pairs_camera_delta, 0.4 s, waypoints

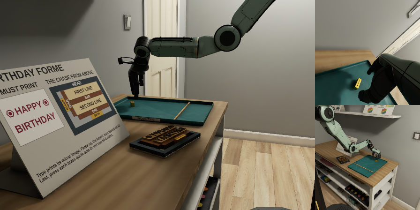R -109 -56 1377, -1 96 29, -24 -28 93, 38, tips 19 16 149, 19 95 150, 8 52 90, -13 48 79. Base. Camera 349, 0 -97 -24

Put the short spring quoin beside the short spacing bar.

position x=-12 y=+19 z=+3 rotation rx=+0.0 ry=-0.6 rz=-0.1 grip=-10 thumb thumb_x=+0 thumb_y=+7 thumb_z=+0 index index_x=+0 index_y=-8 index_z=+0 middle middle_x=+0 middle_y=+0 middle_z=+0 ring ring_x=+0 ring_y=+0 ring_z=-1 | base forward=+0 left=+0 turn_left=+0.0
